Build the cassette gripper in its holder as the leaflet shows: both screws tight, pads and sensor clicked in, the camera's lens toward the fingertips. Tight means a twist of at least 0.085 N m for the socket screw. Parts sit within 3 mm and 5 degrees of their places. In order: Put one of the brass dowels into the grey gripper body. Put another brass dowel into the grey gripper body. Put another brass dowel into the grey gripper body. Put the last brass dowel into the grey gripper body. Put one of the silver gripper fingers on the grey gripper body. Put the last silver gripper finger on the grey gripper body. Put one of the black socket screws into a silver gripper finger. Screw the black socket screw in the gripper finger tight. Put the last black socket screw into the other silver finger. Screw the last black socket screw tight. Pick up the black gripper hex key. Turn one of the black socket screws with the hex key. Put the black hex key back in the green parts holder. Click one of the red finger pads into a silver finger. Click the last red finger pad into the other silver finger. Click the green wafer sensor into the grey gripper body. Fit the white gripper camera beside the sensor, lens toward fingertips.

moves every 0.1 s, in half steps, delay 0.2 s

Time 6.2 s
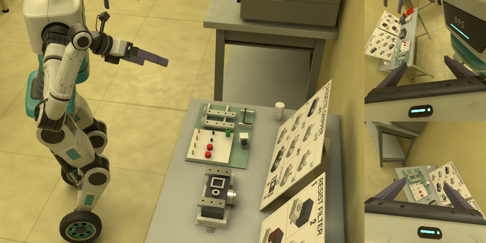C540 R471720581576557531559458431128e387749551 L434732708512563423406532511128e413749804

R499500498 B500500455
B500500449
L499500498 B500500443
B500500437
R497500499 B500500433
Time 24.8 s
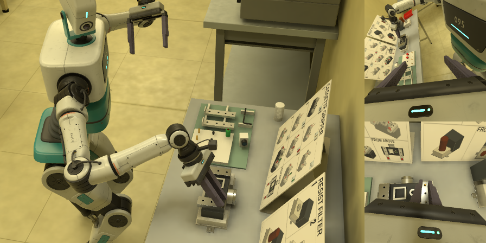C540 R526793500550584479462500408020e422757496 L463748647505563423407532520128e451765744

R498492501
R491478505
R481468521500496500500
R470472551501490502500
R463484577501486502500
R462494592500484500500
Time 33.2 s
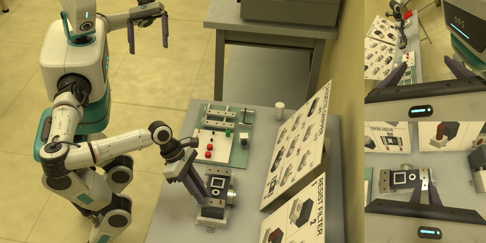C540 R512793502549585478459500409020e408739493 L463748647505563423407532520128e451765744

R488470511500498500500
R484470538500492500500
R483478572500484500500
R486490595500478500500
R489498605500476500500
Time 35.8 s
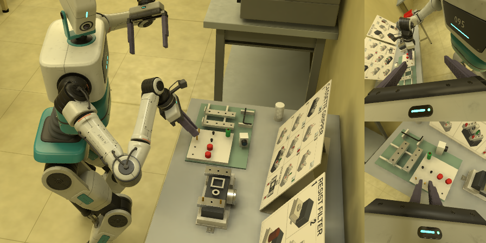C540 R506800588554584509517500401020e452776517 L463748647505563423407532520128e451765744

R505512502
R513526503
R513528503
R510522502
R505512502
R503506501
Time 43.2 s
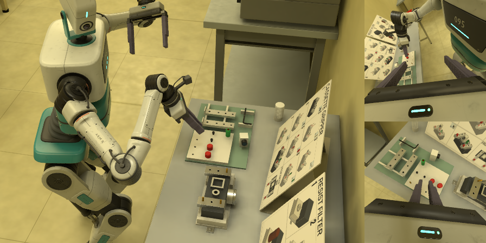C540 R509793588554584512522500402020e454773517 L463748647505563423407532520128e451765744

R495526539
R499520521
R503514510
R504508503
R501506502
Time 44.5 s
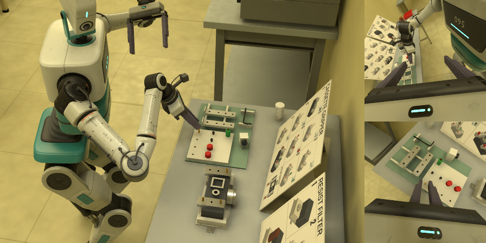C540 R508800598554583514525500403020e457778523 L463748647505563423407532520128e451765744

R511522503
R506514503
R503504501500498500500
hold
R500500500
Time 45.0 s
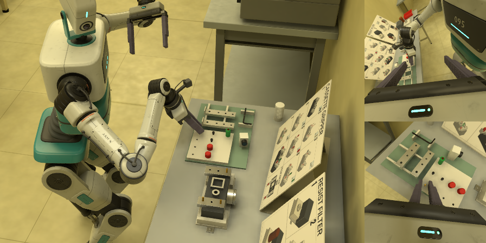C540 R511806599553583514525500403020e456780523 L463748647505563423407532520128e451765744

hold
R500500500500500500480
hold
hold
hold
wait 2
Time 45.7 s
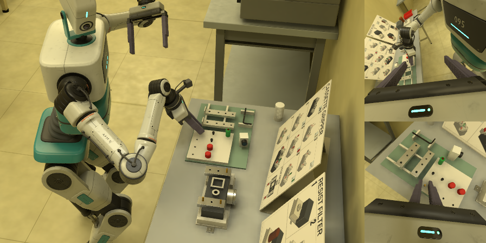C540 R511806599553583514526500403005e456780523 L463748647505563423407532520128e451765744

R500494500
R500480500
R501466493500502500500
R502454481500504500500
R505448457500510500500
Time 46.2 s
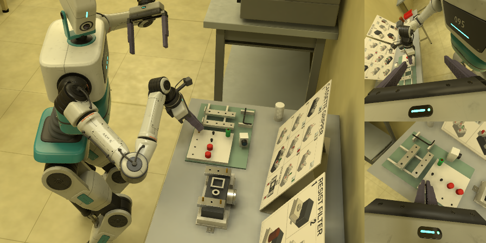C540 R511802598553583514525500403004e457778523 L463748647505563423407532520128e451765744

R510452427500516500500
R511460409500520500500
R512468401498522501500
R514474401498522501500
R513480399500520500500
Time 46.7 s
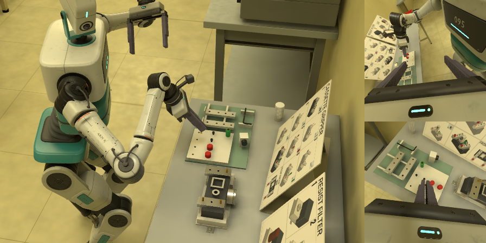C540 R514789578555583506510500401004e451770514 L463748647505563423407532520128e451765744

R512486397500520500500
R514488396499520498500
R514492401498520501500
R513498408498518501500
R509504426500512500500
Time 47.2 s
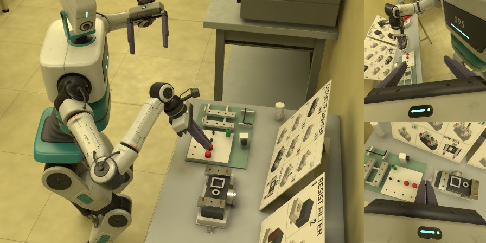C540 R517785550555584495491500400004e437763502 L463748647505563423407532520128e451765744

R507506449499506498500
R504506469
R502508483500502500500
R502506490
R501506497
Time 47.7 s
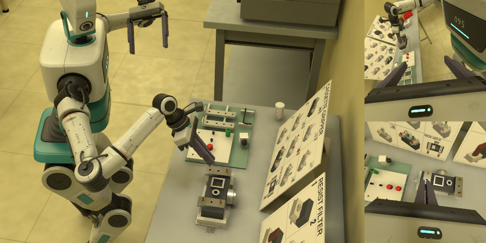C540 R519787536554583492485500401004e428759498 L463748647505563423407532520128e451765744

hold
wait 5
R500502500
R500504500
R499508498
R499510498
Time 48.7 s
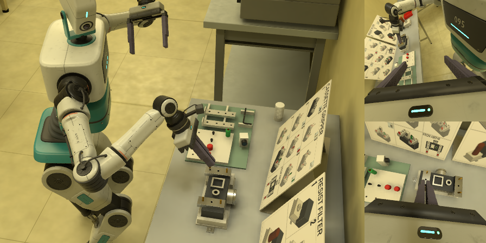C540 R519788536554583492485500401004e428759498 L463748647505563423407532520128e451765744

R500510500
R500510500
R500514500
R500512500
R498512501
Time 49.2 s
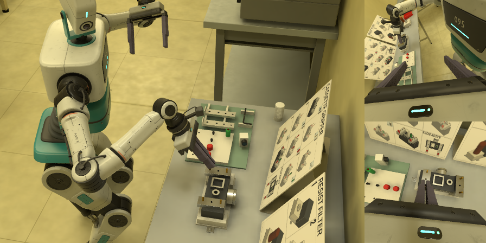C540 R519791536555583491485500401004e427759497 L463748647505563423407532520128e451765744

R498510501
hold
hold
R500502500500498500516
hold
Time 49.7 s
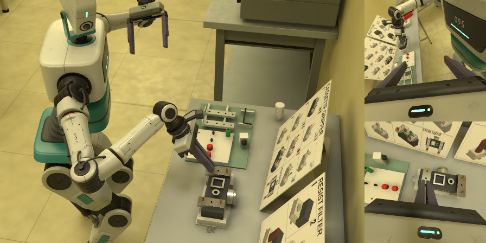C540 R519793536555583491485500401004e426759497 L463748647505563423407532520128e451765744

hold
R500500500
hold
R494484501
R487470505
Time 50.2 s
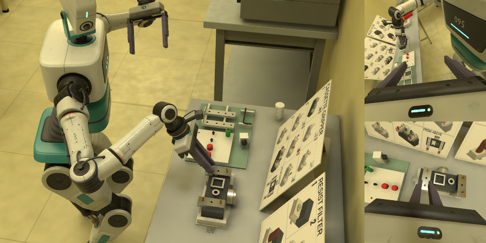C540 R519793536555583492485500401020e425759497 L463748647505563423407532520128e451765744

R490470532500502500500
R496480565
R503490589499502498500
R505498597498502496500
R507502600500502496500e585522560
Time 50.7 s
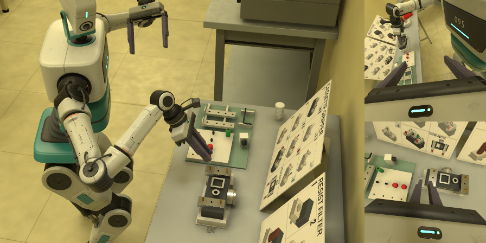C540 R517787549555583491484500401020e437764502 L463748647505563423407532520128e451765744

R509504601501502497520e579498556
R509504601499502498500e575478554
R509508601499502498500e571464555
R511510600501502497500e565464561
R511510600501502497500e561462565
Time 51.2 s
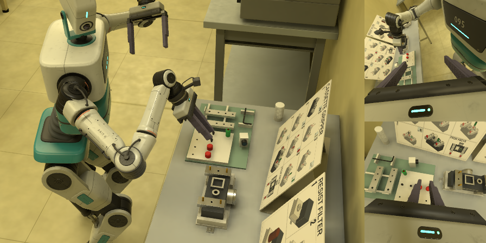C540 R520788577557581489482499402040e459763519 L463748647505563423407532520128e451765744

R511514600501500497500e555452566
R513516599501500497500e549452574
R516516596501502497500e544468581
R516520596e538472586
R517526590502500499500e529484582
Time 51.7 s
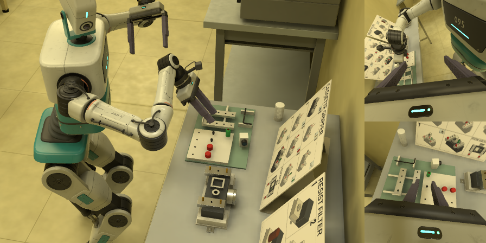C540 R524792604559579487479499402040e475752540 L463748647505563423407532520128e451765744

R519528580501500497500e521502575
R517528559e512510554
R515524537
R512516519
R508512507
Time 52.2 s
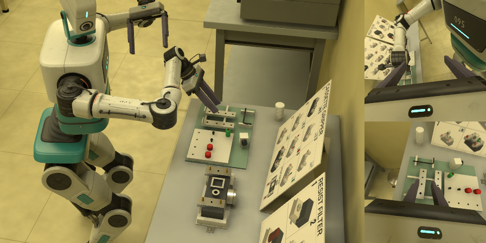C540 R528799623560579486479499402040e480751558 L463748647505563423407532520128e451765744

R505508502
R502506499
hold
hold
hold
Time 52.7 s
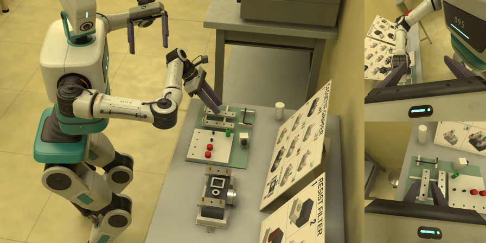C540 R530801624560579487479500402040e480752558 L463748647505563423407532520128e451765744

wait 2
R506510499
R512522498
R512524498
R511518499
R506510499
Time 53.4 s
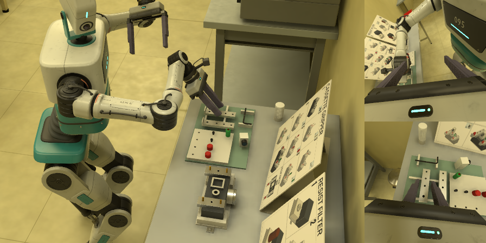C540 R532805624560579487479500402040e480754558 L463748647505563423407532520128e451765744

hold
R500500500
R500500500500500500460
hold
hold
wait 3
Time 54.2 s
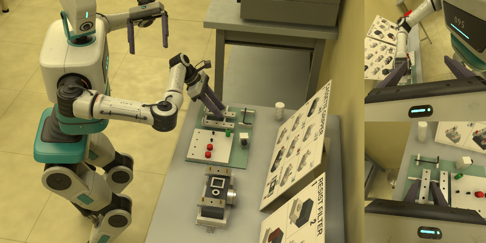C540 R532806623560579487479500402032e480754558 L463748647505563423407532520128e451765744

R500498500
R500486500
R501472497
R497462481
R493456461
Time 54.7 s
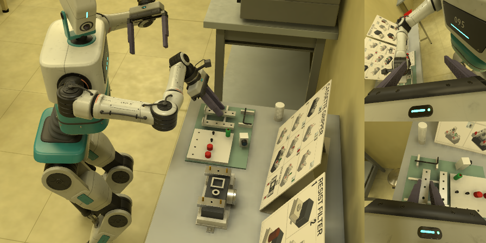C540 R532803623560579487479500402027e480753558 L463748647505563423407532520128e451765744

R490458433
R488464412
R486470404
R485476402
R484482400
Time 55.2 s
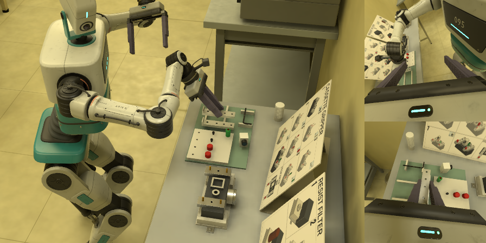C540 R529793604561579488479500402027e475749539 L463748647505563423407532520128e451765744

R486482399
R486484399
R486486399500500500500e431492419
R484490400e419492422
R483490398e417496430
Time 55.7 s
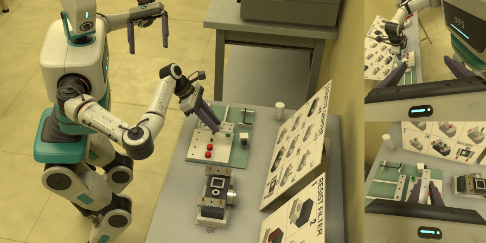C540 R525788576561579488480500402027e458747515 L463748647505563423407532520128e451765744

R486490399e415498440
R486490399
R484492400
R483494398
R485496397
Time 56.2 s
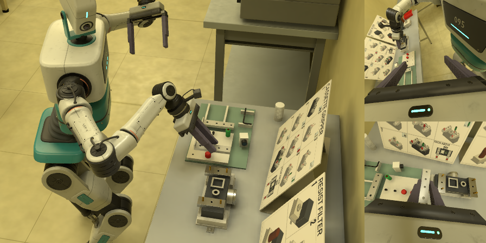C540 R521786548561579488480500402027e433747499 L463748647505563423407532520128e451765744

R485496397
R486496399
R484500400
R486502404
R488502412
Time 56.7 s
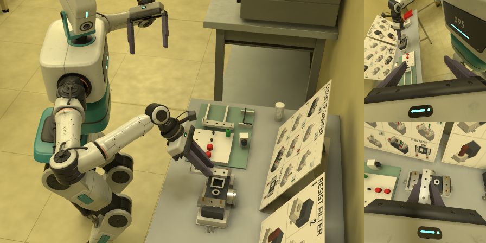C540 R516785519560579488480500402027e410746493 L463748647505563423407532520128e451765744

R491504435
R493506456
R496506475
R497506486
R498504492
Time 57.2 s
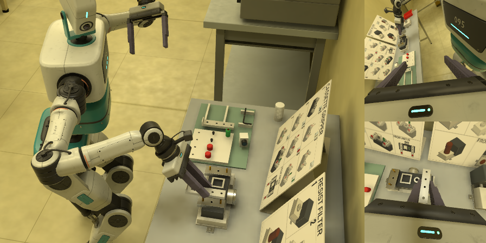C540 R514786503560579488480500402027e401745493 L463748647505563423407532520128e451765744

R499504498
R500502500
hold
hold
hold
hold
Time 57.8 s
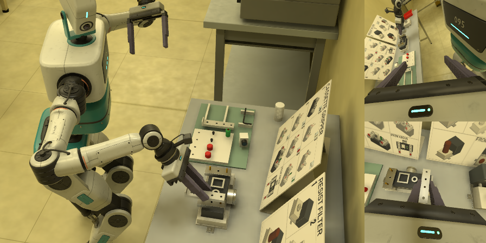C540 R514787502560579487479500402027e401745493 L463748647505563423407532520128e451765744

R500502500
R498504501
R498506501e499506498
R500510500e502506499
R500510500500498500500e500504500
R500510500
R500510500
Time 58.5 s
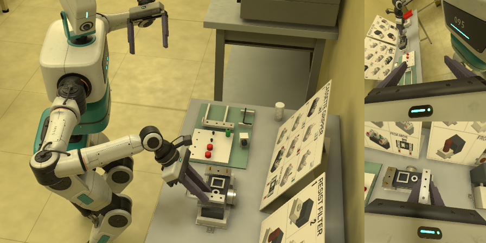C540 R514789502560579488480500402027e400746493 L463748647505563423407532520128e451765744

R500510500
R498510501
R498512501
R500508500
hold
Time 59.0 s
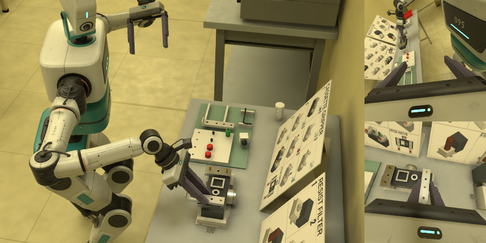C540 R514793502560579488480500402027e400746493 L463748647505563423407532520128e451765744

R500502500
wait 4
R500502500500500500515
R500502500500500500509
hold
hold
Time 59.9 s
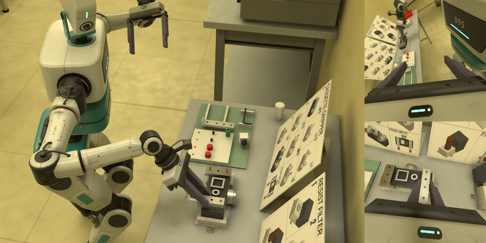C540 R514793502560579488480500402027e400746493 L463748647505563423407532520128e451765744

hold
hold
R496490502
R488476508
R486470534
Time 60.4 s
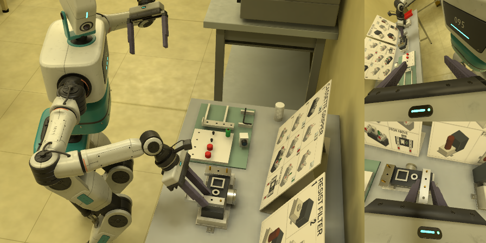C540 R513793502560579488480500402036e400746493 L463748647505563423407532520128e451765744

R493476569
R501486594
R505492601
R506498603
R509500604
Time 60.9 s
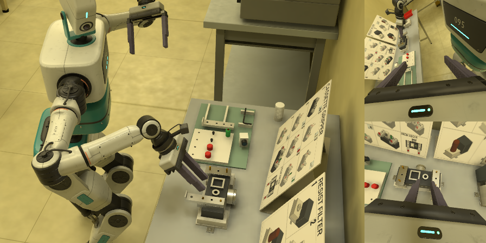C540 R512787519561579488480500402036e407746493 L463748647505563423407532520128e451765744

R511502605501500502500
R511504605e596500525 Le500502500
R510506603500500500504
R512506602500500500500
R513510604
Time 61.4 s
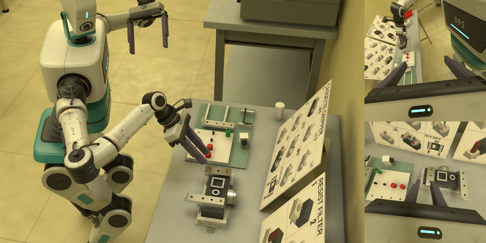C540 R515787548560579487480500402036e432747498 L463748647505563423407532520128e451765744

R513510604
R515512603
R517514602e586498575
R517516602
R518518601
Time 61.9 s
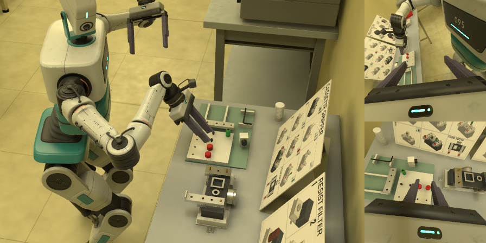C540 R518790577560579487479500402040e459748516 L463748647505563423407532520128e451765744

R518524596
R521528588
R522528572
R518526547
R513522525
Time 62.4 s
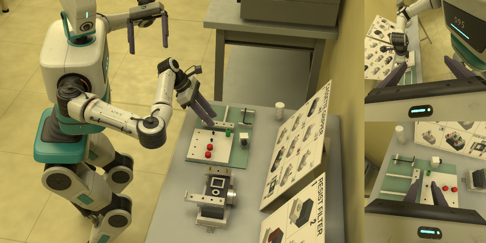C540 R524796603560579487479500402040e474751539 L463748647505563423407532520128e451765744

R510514511
R506508503
R504506500
R502504499
hold
